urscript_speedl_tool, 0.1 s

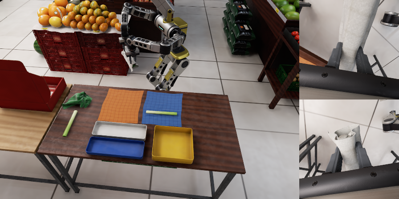R -215 1025 1630, 0 100 0, 94 0 34, 29. L -143 1025 1436, 0 100 0, 94 0 34, 29. Base. Camera 1159, 0 72 69, 100 0 0

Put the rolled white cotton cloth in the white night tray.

speedl(in_tool([0.000, 0.000, 0.000, 0.00, 0.00, 0.00]), a=5) # right
rq_move(209) # right
speedl(in_tool([0.000, 0.000, 0.000, 0.00, 0.00, 0.00]), a=5) # left
rq_move(210) # left
set_base([0.043, 0.005, 0.10])
